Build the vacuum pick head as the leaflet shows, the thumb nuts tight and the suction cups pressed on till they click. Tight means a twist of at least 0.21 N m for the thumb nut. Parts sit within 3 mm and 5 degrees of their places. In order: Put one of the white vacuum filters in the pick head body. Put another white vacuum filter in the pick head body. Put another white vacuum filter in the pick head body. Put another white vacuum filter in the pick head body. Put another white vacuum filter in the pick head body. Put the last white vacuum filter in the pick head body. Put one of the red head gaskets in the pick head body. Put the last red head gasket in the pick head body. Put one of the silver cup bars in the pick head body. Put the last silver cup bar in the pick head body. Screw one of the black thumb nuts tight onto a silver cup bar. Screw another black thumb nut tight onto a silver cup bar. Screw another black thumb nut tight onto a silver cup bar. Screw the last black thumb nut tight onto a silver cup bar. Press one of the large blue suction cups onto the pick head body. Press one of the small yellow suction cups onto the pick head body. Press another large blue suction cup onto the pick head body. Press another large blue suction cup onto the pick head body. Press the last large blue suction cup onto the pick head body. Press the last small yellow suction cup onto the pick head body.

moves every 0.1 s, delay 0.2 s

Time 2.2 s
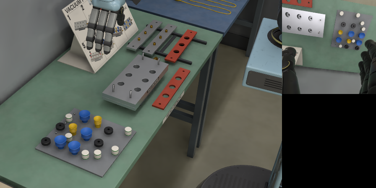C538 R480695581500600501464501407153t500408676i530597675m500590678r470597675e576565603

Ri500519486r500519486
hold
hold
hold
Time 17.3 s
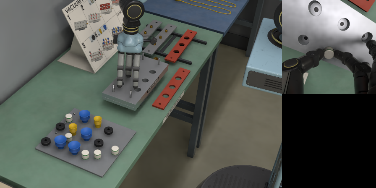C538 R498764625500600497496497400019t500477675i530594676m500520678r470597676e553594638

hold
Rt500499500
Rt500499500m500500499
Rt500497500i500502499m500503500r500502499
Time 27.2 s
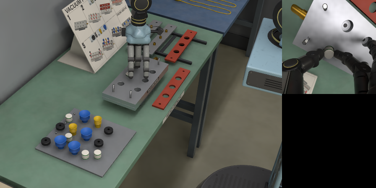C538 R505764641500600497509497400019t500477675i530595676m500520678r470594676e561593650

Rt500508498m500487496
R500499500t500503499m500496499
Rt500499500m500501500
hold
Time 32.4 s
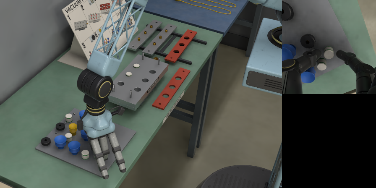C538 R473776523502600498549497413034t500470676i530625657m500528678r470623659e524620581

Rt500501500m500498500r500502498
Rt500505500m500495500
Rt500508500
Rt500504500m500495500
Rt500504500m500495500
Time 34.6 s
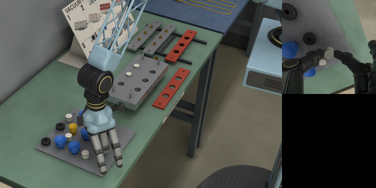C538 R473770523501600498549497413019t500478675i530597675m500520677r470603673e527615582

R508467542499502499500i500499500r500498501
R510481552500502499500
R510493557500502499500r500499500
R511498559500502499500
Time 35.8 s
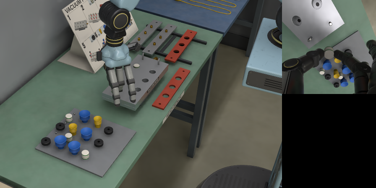C538 R485750585501600497542497409019t500478675i530594676m500520677r470595676e548591622

R507514541
R505524524500501500500
R501524510
R500517502
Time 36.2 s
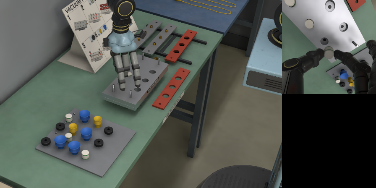C538 R490753608502600497540497408019t500478675i530594676m500520677r470595676e554591634

R500509500
hold
hold
hold
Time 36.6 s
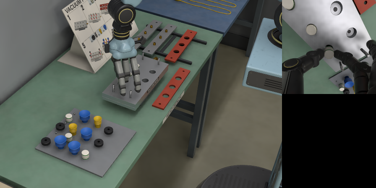C538 R490761610502600497540497408019t500478675i530594676m500520677r470595676e550596636

R501500499
R500502499500500501500
R500504499
R500504500
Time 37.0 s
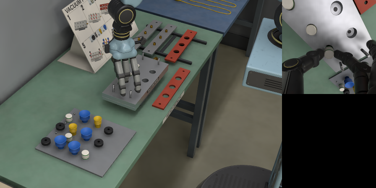C538 R490761610501600497540497408019t500478675i530594676m500520677r470595676e550596635

R500504500
R500505500
hold
hold
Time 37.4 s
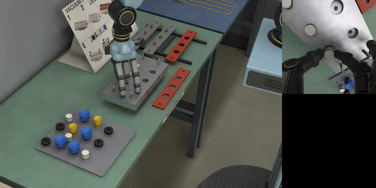C538 R490763610501600497540497408019t500478675i530594676m500520677r470595676e549597635

hold
Rt500508497m500488496
Rt500503499m500496499
Rt500499500m500501500
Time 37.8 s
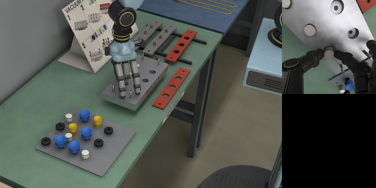C538 R490763610501600497540497408019t500478675i530594676m500520678r470595676e548597635

hold
Rt500499500
Rt500499500m500500499
Rt500497500m500502500
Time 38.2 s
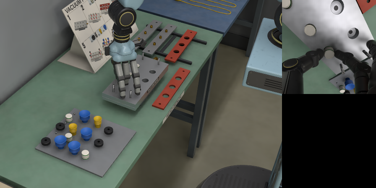C538 R490763610501600497540497408023t500476675i530594676m500522678r470595676e548597635

Rt500494500i500510495m500505500r500510495
Ri500519489m500505500r500517491
Ri500520488r500517490
Rt500499500i500518488r500516489
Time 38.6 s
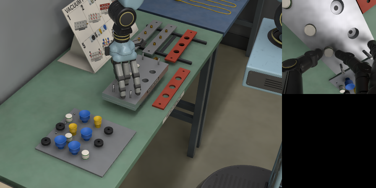C538 R490763610501600497540497408030t500472676i530600674m500525678r470600674e548597635

Ri500513491r500514490
R500498500i500508494r500510492
R501491500i500504497r500506495
R500484499
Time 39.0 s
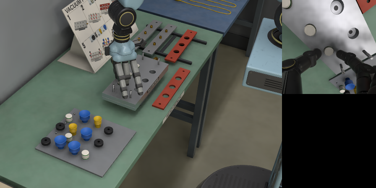C538 R490763610501600497540497408034t500470676i530622659m500528678r470620661e548597635

R499475494500501500500
R496471485500502500500i500501499
R491479468500504500500
R485490452500506499500i500502498
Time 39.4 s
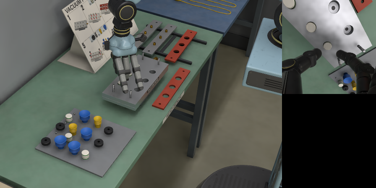C538 R489753607500600497538497408034t500470676i530623658m500528678r470624657e553591633

R483498445500507499500
R483500444500508500500
R485500445500509500500
R484499446500510500500
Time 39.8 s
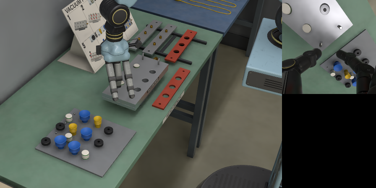C538 R483751587501600497530497405034t500470676i530623659m500528678r470624657e549591623

R483500446500510500500
R484500445500510501500
R485500445500511501500
R484499446500510500500
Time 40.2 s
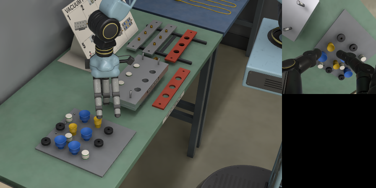C538 R476751563501600497515497401034t500470676i530623659m500528678r470624657e542594607

R484499446499509500500
R484503447499509501500
R485512449500509501500
R487522455500508500500
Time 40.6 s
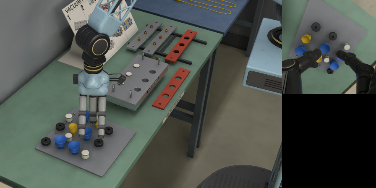C538 R468751539500600497499497400034t500470676i530623659m500528678r470624657e536599590

R491530470500506501500
R495532486500504501500
R498525495499502501500
R499517499499501501500
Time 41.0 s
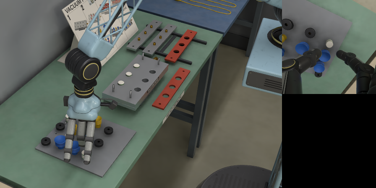C538 R463761523500600498488498401034t500470676i530623659m500528678r470624657e530610575

R501508501
hold
hold
hold
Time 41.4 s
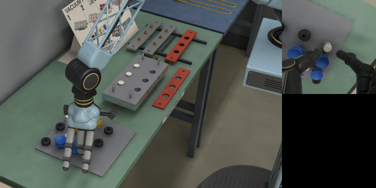C538 R463767522499600497486497401034t500470676i530623659m500528678r470624657e528615573

hold
R500501501
R500506501
R499512502
R499516502500500499500
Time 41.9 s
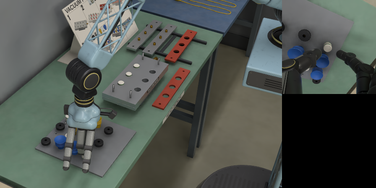C538 R463768522499600497486497401034t500470676i530623659m500528678r470624657e528615573

R500517501
R500514500
R500509500
R500505500
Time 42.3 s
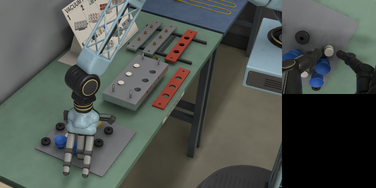C538 R463775523500600497486497401034t500470676i530623659m500528678r470624657e525620572

hold
hold
hold
hold
Rt500501500i500502498m500499500
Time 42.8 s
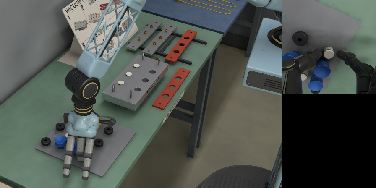C538 R463777523500600497486497401034t500470676i530623659m500528678r470624657e524622572

Rt500505500m500496500
Rt500508500m500492500
Rt500504500m500491500
Rt500504500m500496500
Rt500501500
Rt500506498i500500499m500493497r500496503
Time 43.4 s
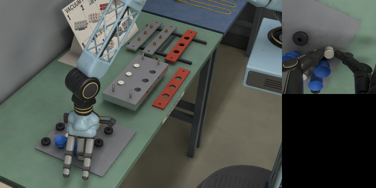C538 R463777522500600497486497401023t500475676i530622660m500521678r470624657e525622572

Rt500510496i500496503m500486494r500493506
Rt500511496i500493505m500484494r500492506
Rt500511496i500494505m500484494r500492506
Ri500496503r500492506
Ri500498501r500492505
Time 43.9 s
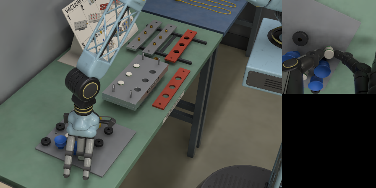C538 R463777522500600497486497401020t500477675i530614666m500520677r470618662e525622572

Ri500498501r500492505
R500498501i500498501r500492505
R500492501i500495503r500492505
R500484500i500495503r500492505
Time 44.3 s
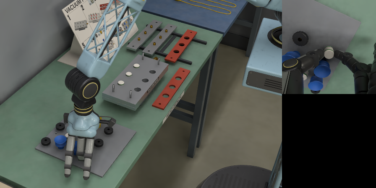C538 R463777523500600497486497401020t500477675i530608670m500520677r470607670e525622572

R501474500i500495503r500493504
R501464502
R505457510
R511456521
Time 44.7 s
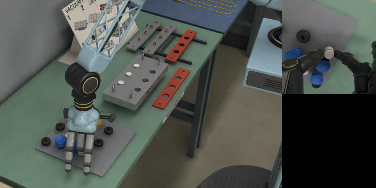C538 R463770523500600497486497401020t500477675i530604673m500520677r470599675e527617573

R518466534500499500500
R523479543
R526491548500498499500
R527497550
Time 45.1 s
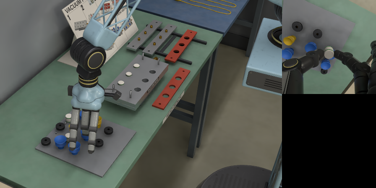C538 R467753531499600497487497401020t500477675i530603673m500520677r470597676e535602581

R527499550500499499500
R526499550501498499500
R526500550
R527500550500499499500
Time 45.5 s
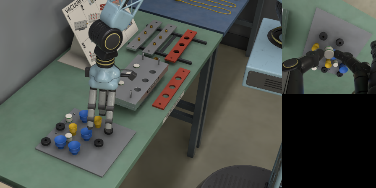C538 R479750552499600496489496401020t500477675i530603673m500520677r470597676e542592594

R526499550500498500500
R527500550
R527500549500499499500
R526500549500498499500
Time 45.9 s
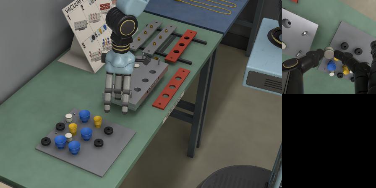C538 R491750574499600497492497400020t500477675i530602673m500520677r470597676e550585606

R526500550
R527500549501499500500
R527500549501499500500
R525502547500499499500
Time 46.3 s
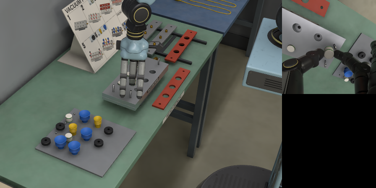C538 R503750596500600497495497400020t500477675i530603673m500520677r470597676e558581619

R518514535
R510525520
R503524507
R500516501
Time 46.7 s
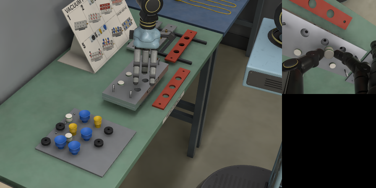C538 R513752615500600496496496400020t500477675i530602673m500520677r470597676e564580631

R501508500
hold
hold
hold
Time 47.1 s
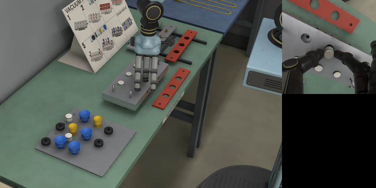C538 R514760617500600497496497400020t500477675i530602673m500520677r470597676e559585631

hold
R500502500
R499504499500499501500
R499505499
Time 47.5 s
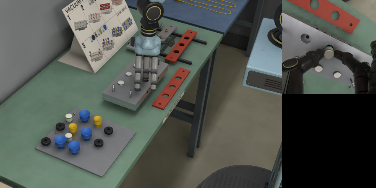C538 R514760617500600497496497400020t500477675i530602673m500520677r470597676e559585631

R500505500
R500504501
R500504501
hold
